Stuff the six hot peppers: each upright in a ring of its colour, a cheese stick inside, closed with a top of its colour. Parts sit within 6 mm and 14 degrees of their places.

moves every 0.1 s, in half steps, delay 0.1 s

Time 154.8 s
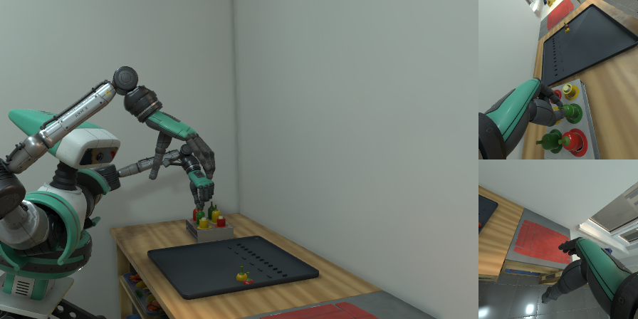C508 R465543551499600500600501502096t515488623i521606624m504606625r487607622l472604602e375543527 L457613787502600500440502580000t515464625i516443626m506456568r490458561l479460555e372581773

Lt500503500i500497500
Lt500504500i499496500
Lt500503500m500500502r500500502l500500502
L500498500
L500484500m500499503
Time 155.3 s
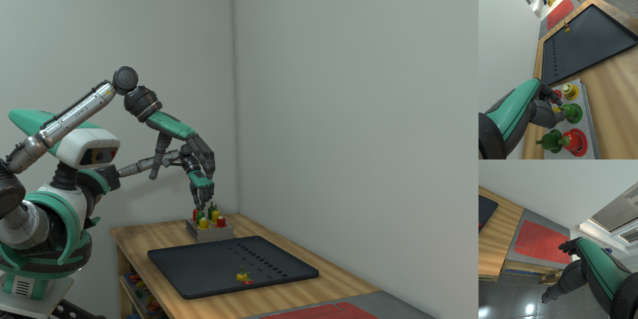C508 R465543551499600500600501502096t515488623i521606624m504606625r487607622l472604602e375543527 L457613787502600500440502580004t515468624i516440625m506456568r490458561l479460555e372581773

L500468497t500502500i500498500m500500502r499500502l500500502
L503454482m500500502
L508452461m500500502r500500502
L520470428m500500502l500501501
L528492401m500500502r500501501
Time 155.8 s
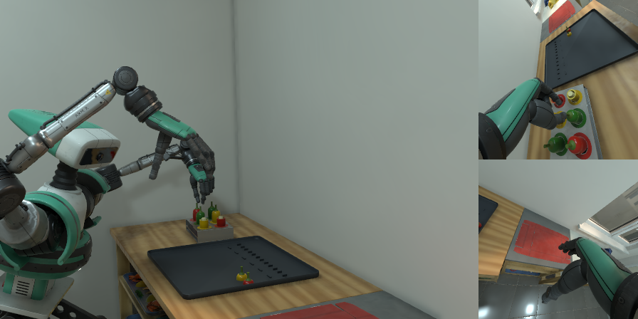C508 R465543551500600500600500502096t515488623i521606624m504606625r487607622l472604602e375543527 L458605784502600500440502580008t515470624i516438625m506456572r490458564l478460558e373580773

L531506386r500501501
L531510386l501500501
L531514386r500501501
L531516386
L531516386
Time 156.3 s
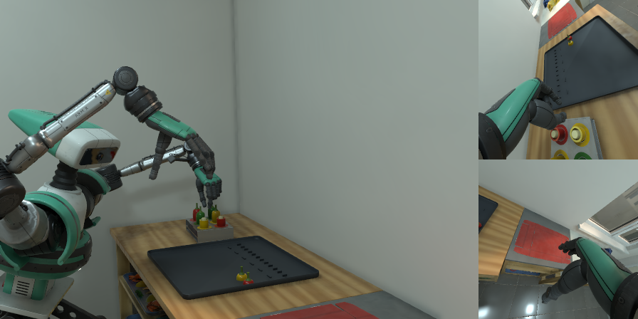C508 R465544551499600500600501502096t515488623i521606624m504606625r487607622l472604602e375543527 L466606757502600500440501580008t515470624i516437625m506456574r490460566l479461560e373581773

L531514386
L531514386
L531516386e553516489
L531518386e558516485
L531516386500502500500e567516480
